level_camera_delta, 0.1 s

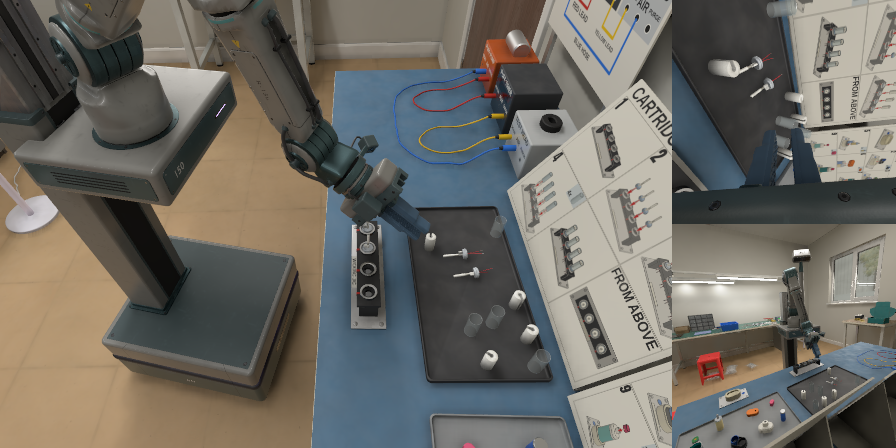R 114 531 443, 76 55 -33, 55 -83 -11, 13. Base. Camera 652, -3 76 65, 100 4 0

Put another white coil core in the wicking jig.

R518500495535513492500 B500500500
